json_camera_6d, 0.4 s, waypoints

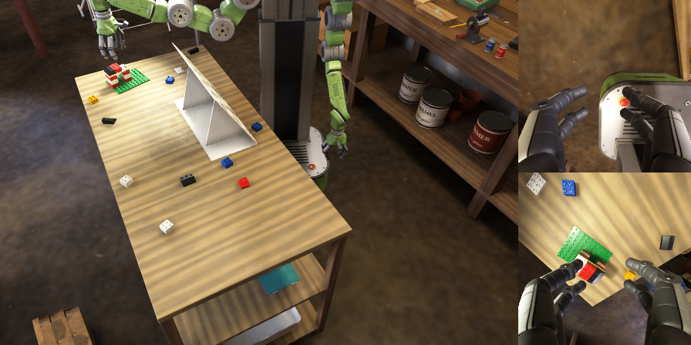R -593 -498 1670, 1 69 73, -16 72 -67, 61, tips 19 -38 146, 18 38 147, -18 38 147, -18 -38 146. L 371 -88 2022, 2 68 73, -100 5 -2, 49, tips 18 33 146, 18 -33 146, -18 -33 146, -18 33 146. Base. Camera 1865, -2 -68 -73
{"right": {"position": [-0.593, -0.498, 1.670], "rotation": [0.986, 0.111, -0.121, -0.164, 0.720, -0.675], "gripper": 0.061, "thumb": [0.019, -0.038, 0.146], "index": [0.018, 0.038, 0.147], "middle": [-0.018, 0.038, 0.147], "ring": [-0.018, -0.038, 0.146]}, "left": {"position": [0.371, -0.088, 2.022], "rotation": [0.047, 0.730, -0.682, -0.999, 0.046, -0.019], "gripper": 0.049, "thumb": [0.018, 0.033, 0.146], "index": [0.018, -0.033, 0.146], "middle": [-0.018, -0.033, 0.146], "ring": [-0.018, 0.033, 0.146]}, "base": [0.000, 0.000, 0.000]}

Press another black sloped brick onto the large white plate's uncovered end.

{"right": {"position": [-0.594, -0.500, 1.672], "rotation": [0.986, 0.111, -0.121, -0.164, 0.720, -0.675], "gripper": 0.060, "thumb": [0.019, -0.038, 0.146], "index": [0.018, 0.038, 0.147], "middle": [-0.018, 0.037, 0.147], "ring": [-0.018, -0.037, 0.147]}, "left": {"position": [0.371, -0.088, 2.022], "rotation": [0.047, 0.729, -0.683, -0.999, 0.046, -0.020], "gripper": 0.050, "thumb": [0.018, 0.033, 0.146], "index": [0.018, -0.033, 0.146], "middle": [-0.018, -0.033, 0.146], "ring": [-0.018, 0.033, 0.146]}, "base": [0.015, 0.007, 0.000]}
